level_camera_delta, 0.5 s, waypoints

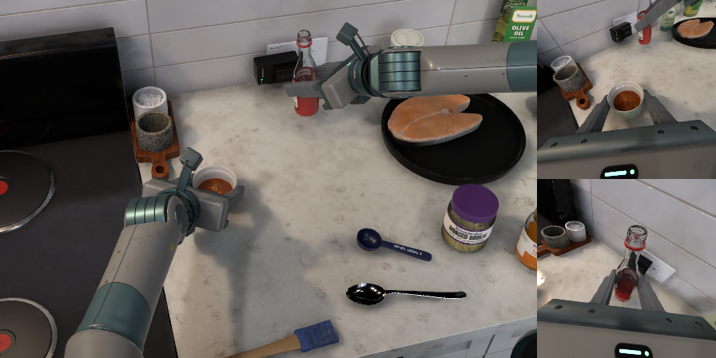R 81 855 1053, -54 58 61, 69 -12 72, 45. L -68 922 849, 26 57 78, 95 0 -31, 73. Camera 954, 2 73 69, 100 -2 0

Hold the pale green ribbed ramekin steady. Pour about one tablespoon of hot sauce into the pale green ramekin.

R453484477522466474485 L500500500500500500492
